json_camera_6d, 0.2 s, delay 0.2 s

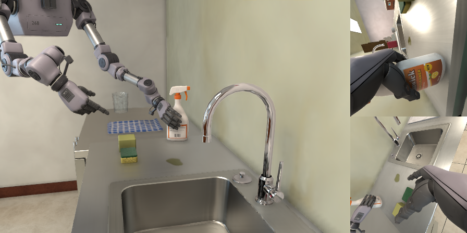R -282 -45 1019, 50 27 83, 51 68 -53, 71, tips 15 -12 123, 26 103 125, 5 43 74, -11 40 66, -27 38 60. L 15 35 1356, 84 55 -1, 17 -26 95, 75, tips 15 -1 124, 25 -91 126, 5 -91 125, -15 -92 121, -37 -91 108. Base. Camera 458, 0 -97 -25
{"right": {"position": [-0.282, -0.045, 1.019], "rotation": [0.703, -0.682, -0.202, 0.510, 0.681, -0.526], "gripper": 0.071, "thumb": [0.015, -0.012, 0.123], "index": [0.026, 0.103, 0.125], "middle": [0.005, 0.043, 0.074], "ring": [-0.011, 0.040, 0.066], "little": [-0.027, 0.038, 0.060]}, "left": {"position": [0.015, 0.035, 1.356], "rotation": [-0.517, 0.797, 0.312, 0.174, -0.259, 0.950], "gripper": 0.075, "thumb": [0.015, -0.001, 0.124], "index": [0.025, -0.091, 0.126], "middle": [0.005, -0.091, 0.125], "ring": [-0.015, -0.092, 0.121], "little": [-0.037, -0.091, 0.108]}, "base": [0.000, 0.000, 0.000]}

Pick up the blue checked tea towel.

{"right": {"position": [-0.282, -0.045, 1.019], "rotation": [0.703, -0.682, -0.202, 0.510, 0.681, -0.525], "gripper": 0.070, "thumb": [0.015, -0.012, 0.123], "index": [0.026, 0.104, 0.125], "middle": [0.005, 0.043, 0.074], "ring": [-0.011, 0.040, 0.065], "little": [-0.027, 0.038, 0.059]}, "left": {"position": [-0.015, 0.013, 1.355], "rotation": [-0.517, 0.797, 0.312, 0.174, -0.259, 0.950], "gripper": 0.084, "thumb": [0.015, 0.003, 0.124], "index": [0.025, -0.095, 0.126], "middle": [0.005, -0.096, 0.125], "ring": [-0.015, -0.096, 0.122], "little": [-0.038, -0.096, 0.106]}, "base": [0.000, 0.000, 0.000]}
